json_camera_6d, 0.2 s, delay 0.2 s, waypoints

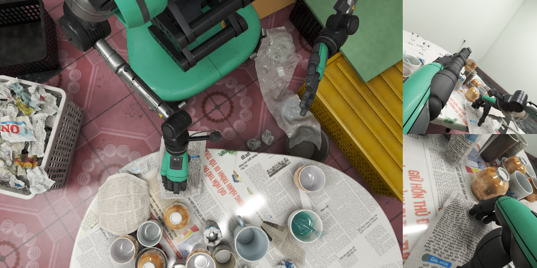R -57 113 955, -1 17 99, -8 98 -17, 93, tips 13 -7 124, 21 101 125, 4 101 125, -12 101 122, -28 101 104. L 207 -145 797, -95 29 14, -22 -90 37, 29, tips 56 -104 74, 26 -141 100, 5 -153 102, -17 -145 97, -39 -122 87. Camera 1375, 0 -15 -99
{"right": {"position": [-0.057, 0.113, 0.955], "rotation": [0.996, 0.085, -0.010, -0.085, 0.982, -0.171], "gripper": 0.093, "thumb": [0.013, -0.007, 0.124], "index": [0.021, 0.101, 0.125], "middle": [0.004, 0.101, 0.125], "ring": [-0.012, 0.101, 0.122], "little": [-0.028, 0.101, 0.104]}, "left": {"position": [0.207, -0.145, 0.797], "rotation": [-0.233, -0.324, -0.917, -0.221, -0.901, 0.374], "gripper": 0.029, "thumb": [0.056, -0.104, 0.074], "index": [0.026, -0.141, 0.100], "middle": [0.005, -0.153, 0.102], "ring": [-0.017, -0.145, 0.097], "little": [-0.039, -0.122, 0.087]}}

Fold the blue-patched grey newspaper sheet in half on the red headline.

{"right": {"position": [-0.033, 0.112, 0.959], "rotation": [0.999, -0.050, 0.011, 0.051, 0.984, -0.173], "gripper": 0.091, "thumb": [0.018, -0.005, 0.125], "index": [0.021, 0.100, 0.125], "middle": [0.004, 0.101, 0.125], "ring": [-0.012, 0.100, 0.122], "little": [-0.028, 0.101, 0.104]}, "left": {"position": [0.195, -0.115, 0.837], "rotation": [-0.457, -0.416, -0.786, -0.076, -0.862, 0.500], "gripper": 0.028, "thumb": [0.055, -0.105, 0.074], "index": [0.027, -0.143, 0.097], "middle": [0.005, -0.153, 0.102], "ring": [-0.018, -0.145, 0.097], "little": [-0.040, -0.123, 0.085]}}
